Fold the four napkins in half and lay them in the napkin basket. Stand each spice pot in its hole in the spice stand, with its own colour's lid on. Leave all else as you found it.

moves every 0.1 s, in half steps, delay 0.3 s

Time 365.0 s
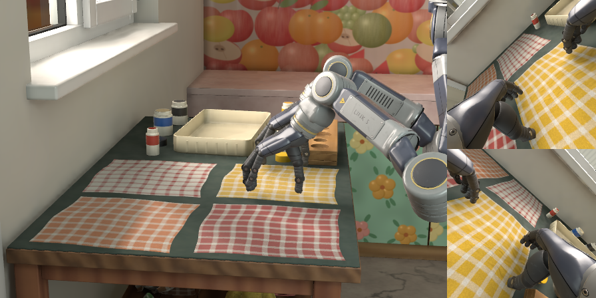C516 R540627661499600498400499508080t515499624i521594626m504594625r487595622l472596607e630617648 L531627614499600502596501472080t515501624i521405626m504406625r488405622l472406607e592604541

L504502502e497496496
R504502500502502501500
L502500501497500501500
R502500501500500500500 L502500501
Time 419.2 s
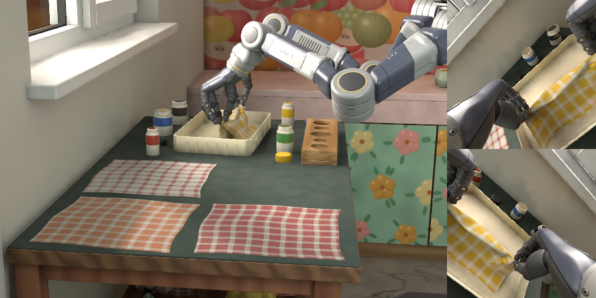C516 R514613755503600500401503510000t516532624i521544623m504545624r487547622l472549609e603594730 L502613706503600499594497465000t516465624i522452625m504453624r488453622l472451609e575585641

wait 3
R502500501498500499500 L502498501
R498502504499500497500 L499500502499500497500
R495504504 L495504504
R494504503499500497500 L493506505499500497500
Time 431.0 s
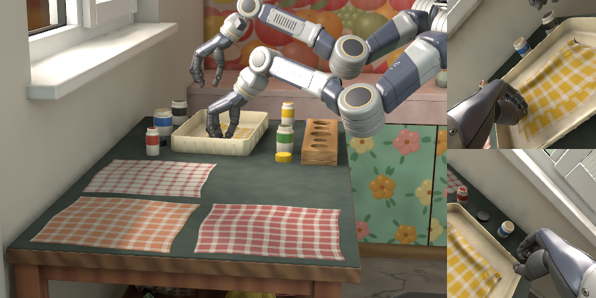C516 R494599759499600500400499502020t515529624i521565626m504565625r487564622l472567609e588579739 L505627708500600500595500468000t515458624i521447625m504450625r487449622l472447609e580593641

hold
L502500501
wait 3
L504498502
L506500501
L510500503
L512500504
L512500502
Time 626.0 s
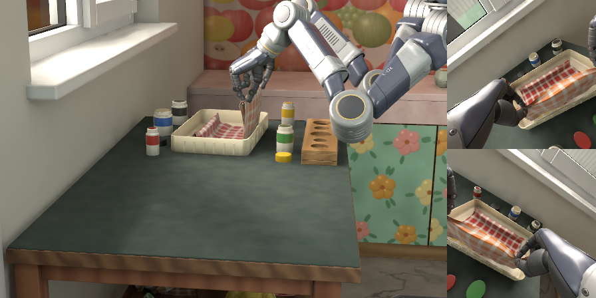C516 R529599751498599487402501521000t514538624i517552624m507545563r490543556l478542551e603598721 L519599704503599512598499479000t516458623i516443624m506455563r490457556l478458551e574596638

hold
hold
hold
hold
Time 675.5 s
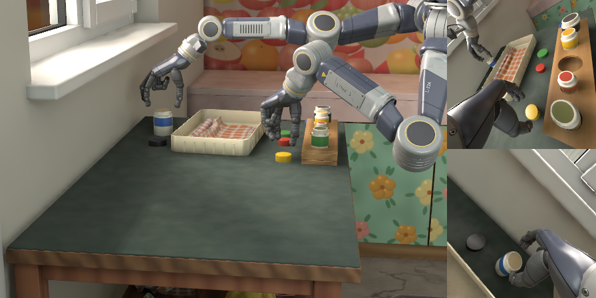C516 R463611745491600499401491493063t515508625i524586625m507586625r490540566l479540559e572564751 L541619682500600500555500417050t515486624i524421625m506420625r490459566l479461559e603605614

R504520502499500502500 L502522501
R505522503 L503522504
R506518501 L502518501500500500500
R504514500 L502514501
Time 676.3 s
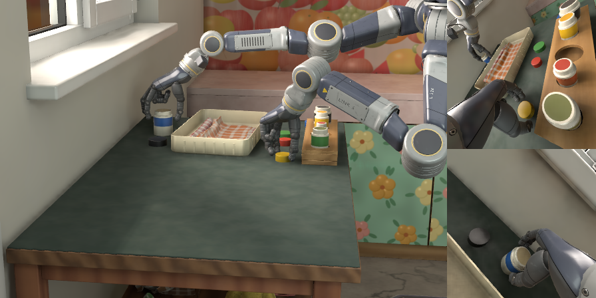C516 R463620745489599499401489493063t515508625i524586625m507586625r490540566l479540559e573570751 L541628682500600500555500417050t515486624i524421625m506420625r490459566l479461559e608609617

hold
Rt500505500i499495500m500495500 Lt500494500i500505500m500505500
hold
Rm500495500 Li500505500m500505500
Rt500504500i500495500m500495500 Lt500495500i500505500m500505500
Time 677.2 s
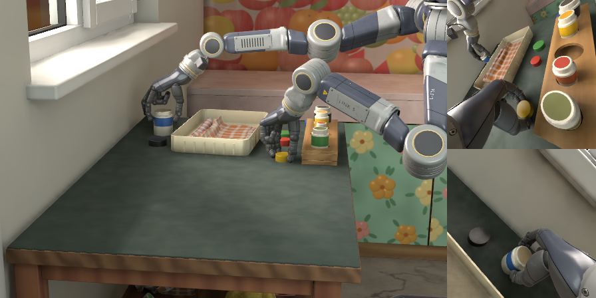C516 R463620745489599499401489493051t515513625i523579626m506579625r490540566l479540559e573570751 L540629682500600500555500417037t515479625i524427625m506427625r490459566l479461559e609610617

Rt500506499i500498499m500498499r500500499 Lt500497500i500502500m500501500
Rt501512499i500497499m500497499r500500497l500500497 Lt500492498i500504499m500501499r500500499l500500499
Rt501513499m500496499 Lt501488498i499505499m500501499r500500497l500500497
R505498503t501512499i500494500m500494499r500500497 Lt501491498i499504499l501500497
Rm500493499r500500497l501501498 Li499505499m500504499r500500497
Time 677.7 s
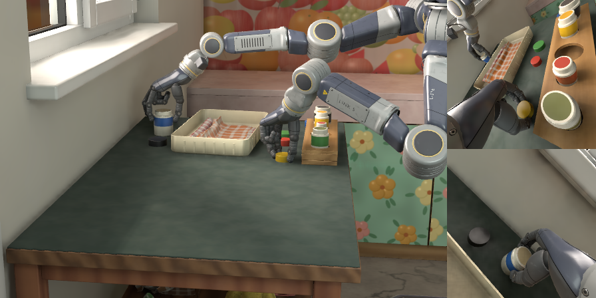C516 R463620745489599499401489493049t515513625i524576625m507577625r490540566l479540559e573570751 L540629682500600500555500417034t515480625i524429626m506432626r490459566l479461559e609610617

Ri499493499l501501498 Lr500500497l501499498
Rr500500497l501501498 Ll500500498
Rr500500497l500500498 Lt501492499r500500497l500500498
Lt500491499r500500497l500500498
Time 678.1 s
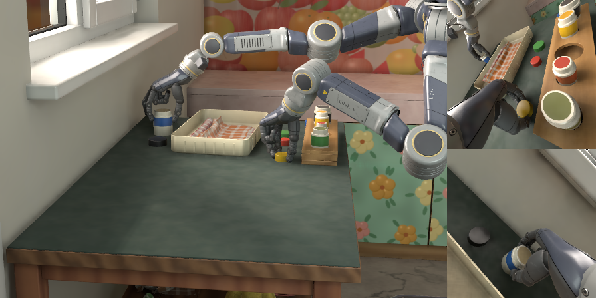C516 R463620746489599499401489493046t515515625i524576626m507577625r490540562l479540556e573570751 L540629682500600500555500417032t515477624i524429625m506430625r490460562l479461557e609610617

Rr500501497l500500498 Ll500499498
Li500506499r500499497l500499498
Lt501491498l500499498
Rr500501499l500501499 Lt501490498
Lr499499499l500499499
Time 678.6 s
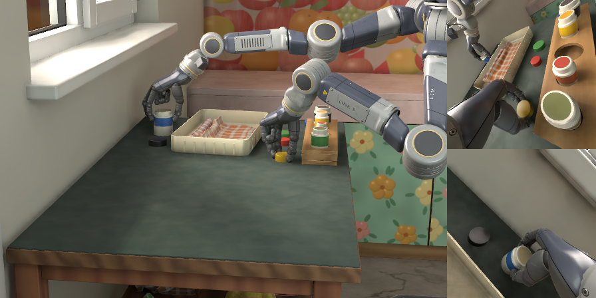C516 R463620745489599499401489493046t515515625i524576625m507577625r490540559l479541553e573570751 L540629682500600500555500417032t515477625i524429625m506431625r490460559l479460553e609610617

Li499506499l500499499
R504488500t501517497i499491499m499491498r499501499 Lm500504499r499498499
R504472500t501521496i499490498m499490497 Lt501489498
R504452502t501522496i499489498m499489497
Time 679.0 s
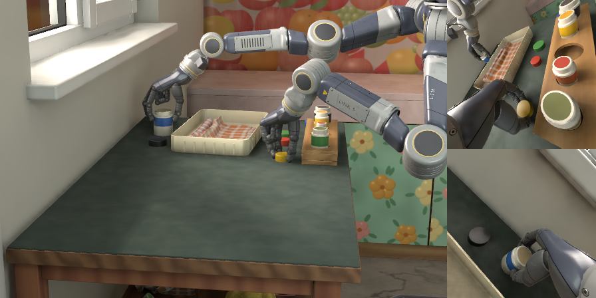C516 R463620745489599499401489493046t515515625i524576625m507577625r490542557l478542551e573570751 L540629682500600500555500417032t515477625i524430625m506431625r490458556l478459551e609610617

R505438503r500501499 Lm500505498
R517436498m500489497
R538442493e519512442
R554456488
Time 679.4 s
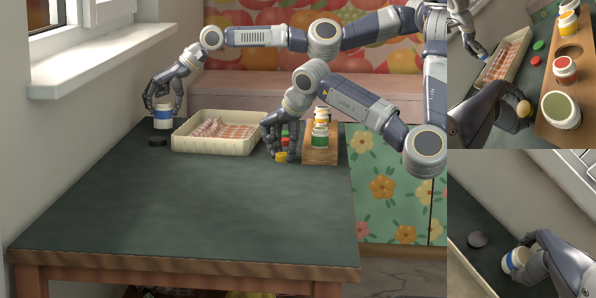C516 R463614745489599499401489493045t515515625i524575625m506576625r490542556l478542551e573569750 L540629682500600500555500417032t515477625i524430626m506431625r490457556l478458551e609610617

R562472485
R563486483
R562494485
R563498483
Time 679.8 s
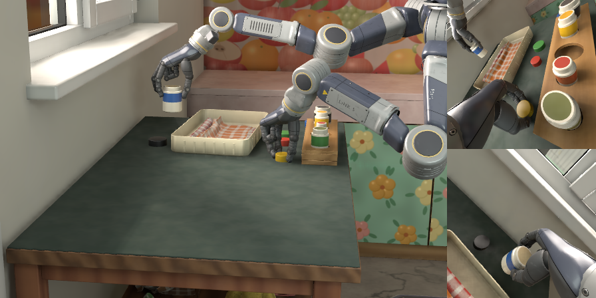C516 R472603743489599499401489493045t515515625i524575625m506576625r490543556l478542551e577571738 L540629682500600500555500417032t515477625i524430626m506431625r490457556l478458551e609610617

R564498481
R565498480e542528463
R567498479e544526464 Lt502489498
R568498477e546528468
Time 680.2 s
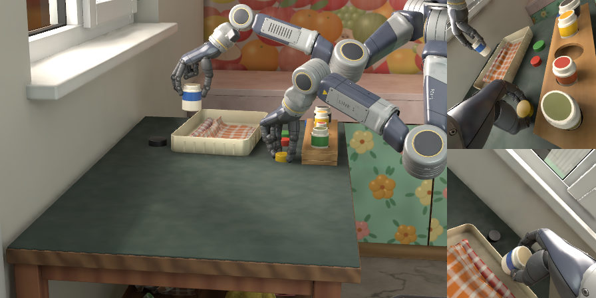C516 R485602739489599499401489493045t515515625i524575625m506576625r490543556l478542551e586580727 L540629682500600500555500417032t515477625i524430626m506431625r490457556l478458551e609610617

R568498477e546528472
R568500477e547526475
R570500478
R570498478
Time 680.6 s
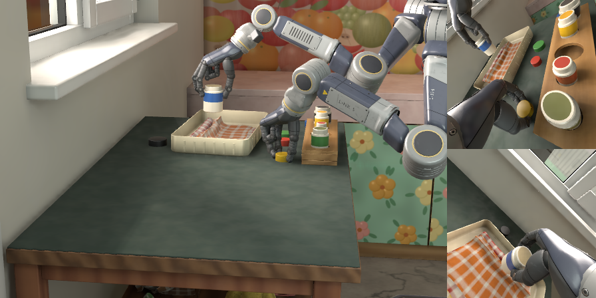C516 R500601734488599499401488493045t515515625i524575625m506576625r490543556l478542551e596587719 L540629682500600500555500417032t515477625i524430626m506431625r490457556l478458551e609610617

R567498479
R567498479
R567498481
R567498481e548518489
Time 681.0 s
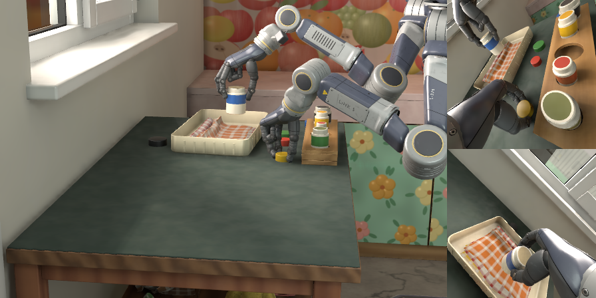C516 R515602728489599499401489493045t515515625i524575625m506576625r490543556l478542551e607593714 L540629682500600500555500417032t515477625i524430626m506431625r490457556l478458551e609610617

R567500481e552518491
R567500479e552520496
R567500481e552522500
R567500481e550522504
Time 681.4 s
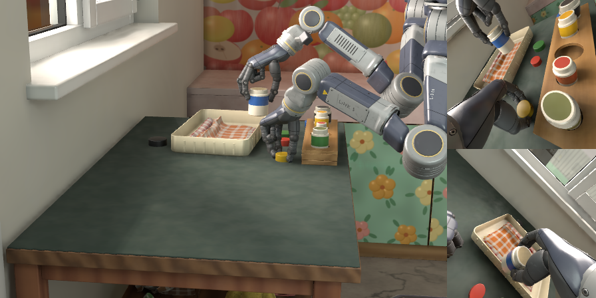C516 R529602723489599499401489493045t515515625i524575625m506576625r490543556l478542551e619599711 L540629682500600500555500417032t515477625i524430626m506431625r490457556l478458551e609610617

R567500481e551522506
R567502481e551522511
R566502482e552524513
R565504484e549522519
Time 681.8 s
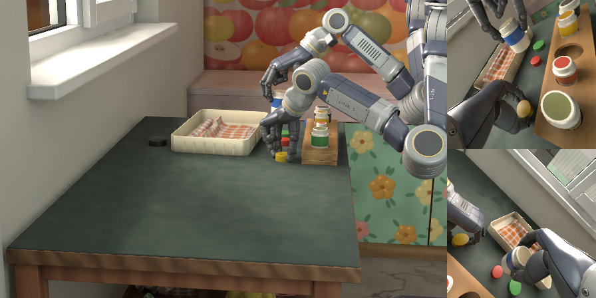C516 R544602719489599499401489493045t515515625i524575625m506576625r490543556l478542551e631604712 L540629682500600500555500417032t515477625i524430626m506431625r490457556l478458551e609610617

R567508483e547526527
R561512487e537538542
R548518489e520540553
R532522494e509534552
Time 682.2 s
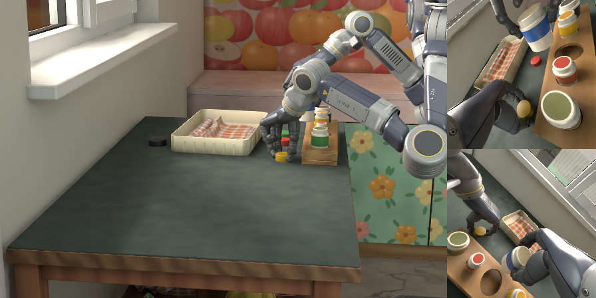C516 R558603714489599499401489493045t515515625i524575625m506576625r490543556l478542551e642609715 L540629682500600500555500417032t516477625i524430626m506431625r490457556l478458551e609610617

R517522498e503526542
R509516500e500516527
Re499508511
R502500501
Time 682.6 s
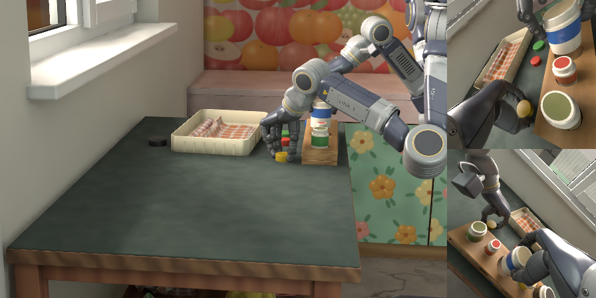C516 R567608712489599499401489493045t515515625i524575625m506576625r490543556l478542551e648617726 L540629682500600500555500417032t516477625i524430626m506431625r490457556l478458551e609610617

hold
hold
hold
hold
R501500503
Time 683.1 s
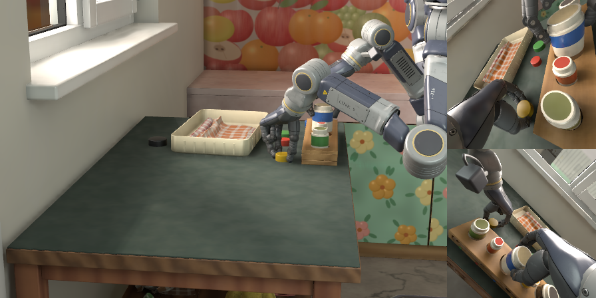C516 R568610712489599499401489493045t515515625i524575625m506576625r490543556l478542551e648619730 L540629682500600500555500417032t516477625i524430626m506431625r490457556l478458551e609610617

R499500502
Lt500489497i499507498m500503499
hold
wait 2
R502502501
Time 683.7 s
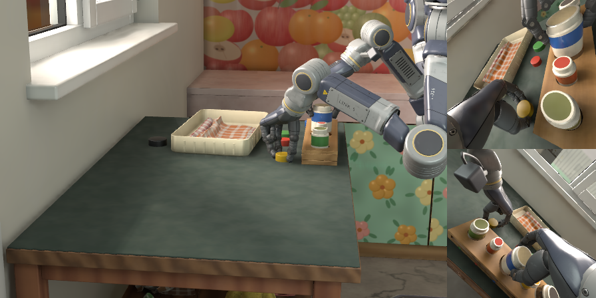C516 R567610712489599499401489493045t515515625i524575625m506576625r490543556l478542551e648619730 L540629682500600500555500417032t516477625i524430626m506431625r490457556l478458551e609610617

R502506501502500501500
R502510501e493512521
R504510502e492514525
R504510502e493512521
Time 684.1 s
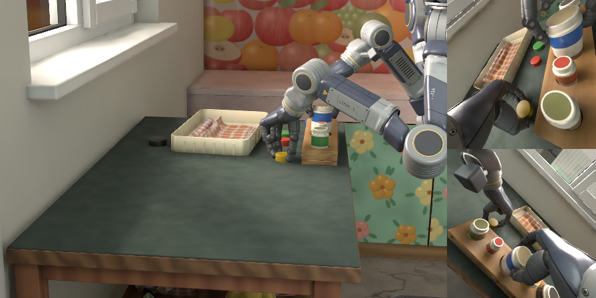C516 R567610712489599499401489493045t515515625i524575625m506576625r490543556l478542551e648620730 L540629682500600500555500417032t515477624i524430625m506431625r490457556l478458551e609610617

R503508499e494510520 Lt502489498m500504499
R502508501e495508518
R501510503e497508519
R501510503e497508519
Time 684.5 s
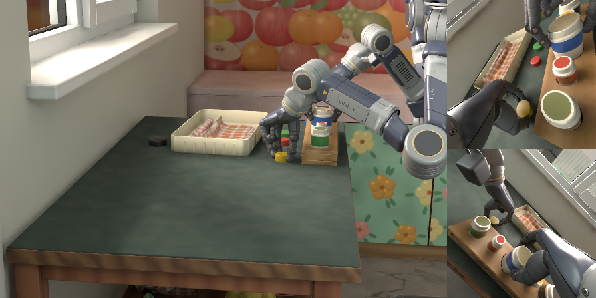C516 R567613712489599500401489493045t515515625i524575625m506576625r490543556l478542551e647622735 L540629682500600500555500417032t515477624i524430625m506431625r490457556l478458551e609610617

R504508502e495508518
R504506502e494506515
R502506501e495506513
R502506501
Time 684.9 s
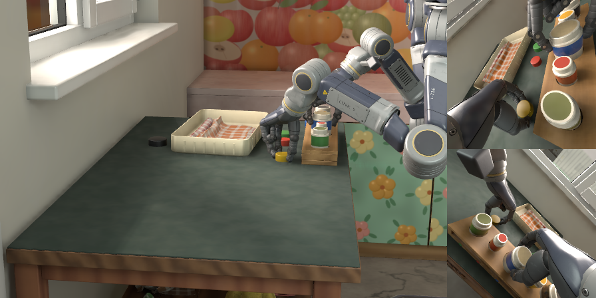C516 R567615712489599500401489493045t515515625i524575625m506576625r490543556l478542551e646624739 L540629682500600500555500417032t515477624i524430625m506431625r490457556l478458551e609610617

hold
R502502501
R502502501
hold
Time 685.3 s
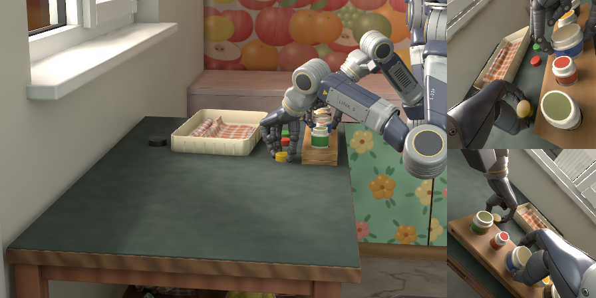C516 R567617712489599500401489493045t515515625i524575625m506576625r490543556l478542551e645625743 L540629682500600500555500417032t515477624i524430625m506431625r490457556l478458551e609610617

R504500502
hold
hold
R502502501t501519497i498490499m501490498
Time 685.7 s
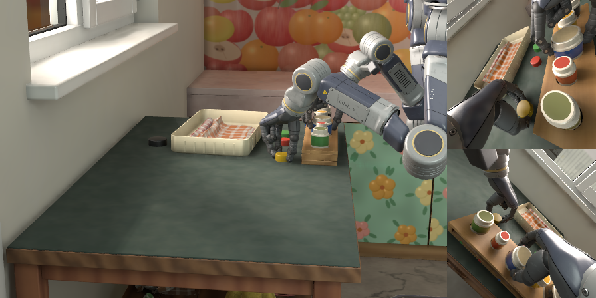C516 R567618712489599500401489493045t515515625i524575625m506576625r490543556l478542551e645625743 L540629682500600500555500417032t515477624i524430625m506431625r490457556l478458551e609610617

Rt500508499i499496500m500496499
Rt500499500i500501500m500501500
Rt500498500i500502500m499502500
Rt500497500i500503500m500503500
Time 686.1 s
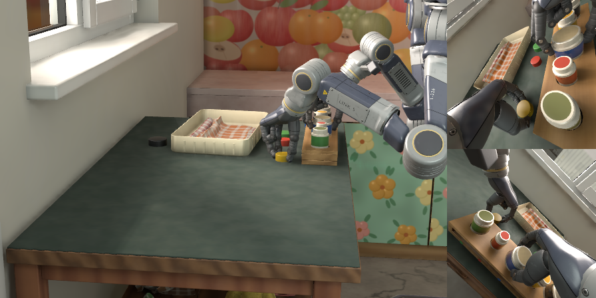C516 R567618712489599500401489493045t515515625i524575625m506576625r490543556l478542551e645625743 L540629682500600500555500417032t515477624i524430625m506431625r490457556l478458551e609610617

Rt500496500i500504500m500504500
Rt500492500i500509500m500509500r500499504l500498502
Rt500494500l501498503
Ri500506500r500498507l501498506
hold
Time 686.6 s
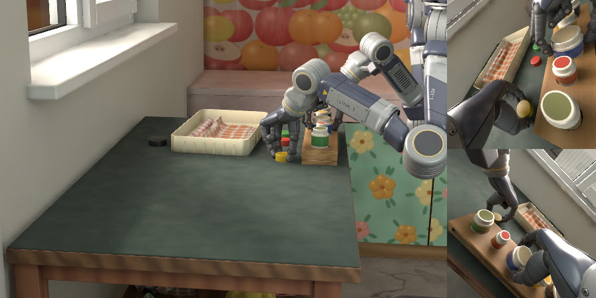C516 R567618712489599500401489493052t515512625i523579626m506580626r490543556l478542551e645625744 L540629682500600500555500417032t515477624i524430625m506431625r490457556l478458551e609610617

Rr500500503
Rr500500502l500500502
Rr500500502l500500502
hold
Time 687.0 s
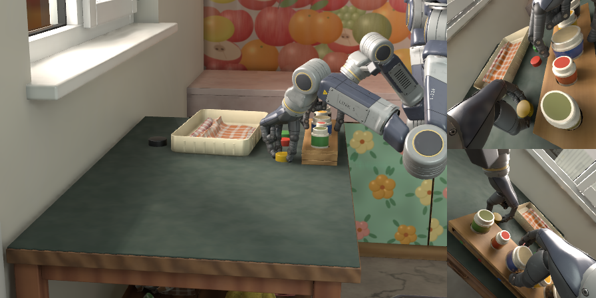C516 R567618712489599500401489493066t515506625i524587626m506587626r490541562l479539557e645625744 L540629682500600500555500417032t515477624i524430625m506431625r490457556l478458551e609610617

Rr500500502
Rr500499501
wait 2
R501486503
R501474503
R502470501
R504470502
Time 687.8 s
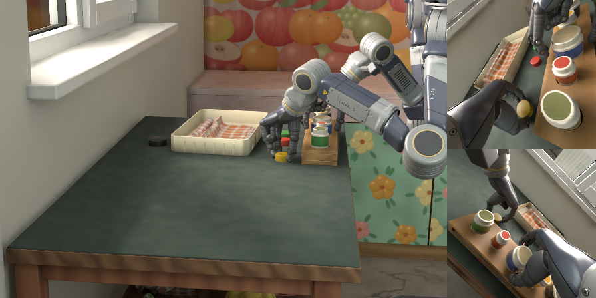C516 R567618712489599500401489493066t514506624i524587626m506587626r490540566l479539559e645625744 L540629682500600500555500417032t515477624i524430625m506431625r490457556l478458551e609610617

R503470504
R500472504
R499472506
R498474508
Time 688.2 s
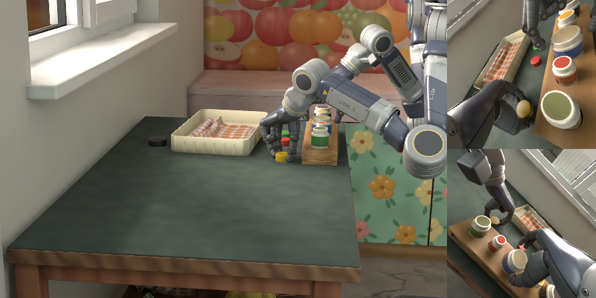C516 R568612712489599500401489493066t514506624i524587626m506587626r490540566l479539559e643623738 L540629682500600500555500417032t515477624i524430625m506431625r490457556l478458551e609610617

R499484506
hold
R504498502
hold
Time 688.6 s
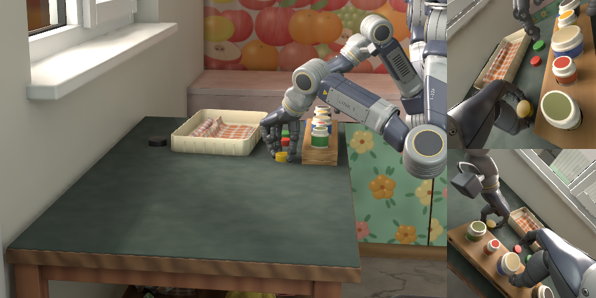C516 R567606713489599500401489493066t514506624i524587626m506587626r490540566l479539559e640620732 L540629682500600500555500417032t515477624i524430625m506431625r490457556l478458551e609610617

hold
hold
R502498514 L502486501t503483496i498510498m500507498
R502494530498500499500 L502472501t503478494i498512497m499510497
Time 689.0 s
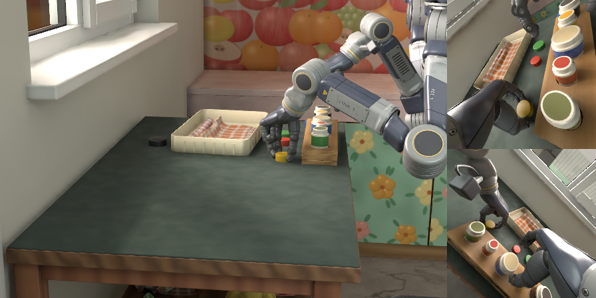C516 R567605713489599500401489493066t514506624i524587626m506587626r490540566l479539559e640620731 L540629682500600500555500417032t515477624i524430625m506431625r490457556l478458551e609610617

R503492547499500497500 L503458504t503477494
R502492557500500496500 L502452501i499513497e474474484
R502494562 L502452501e474474484
R503496563499498497500 L503454504501498498500e474478489
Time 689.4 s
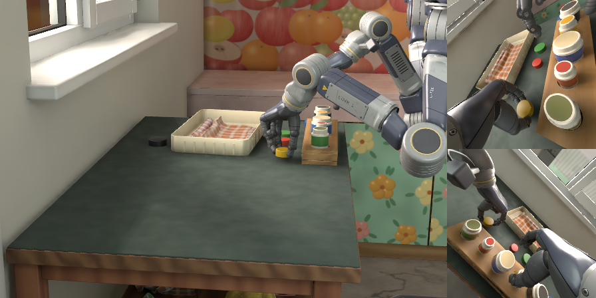C516 R567605717490599499401490493066t515506624i524587626m506587626r490540566l479539559e640620732 L540625682500600500555500417031t516477624i524430625m506432625r490457556l478458551e607609616

R505498564500498496500 L506456510501496498500e474480493
R505498564 L507458517500494500500e472480497
R505500564501498498500 L509462525500492500500e470482500
R504502561502498496500 L513466532500492500500
